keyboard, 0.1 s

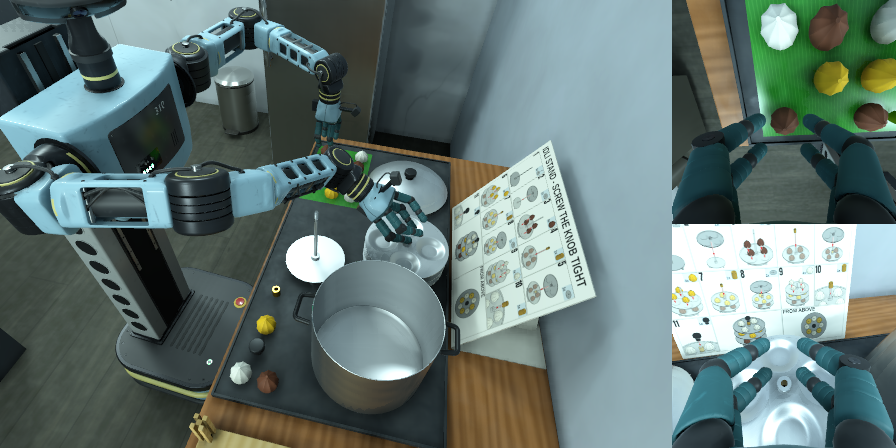R 203 617 557, 83 47 -31, -35 0 -94, 27, tips 19 -22 131, 19 21 131, -19 21 131, -19 -21 131. L 11 693 977, 0 100 0, -27 0 -96, 38, tips 19 27 131, 19 -27 131, -19 -27 131, -19 27 131. Base. Camera 1556, 4 74 67, 100 -5 0

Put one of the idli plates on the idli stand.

R> f1
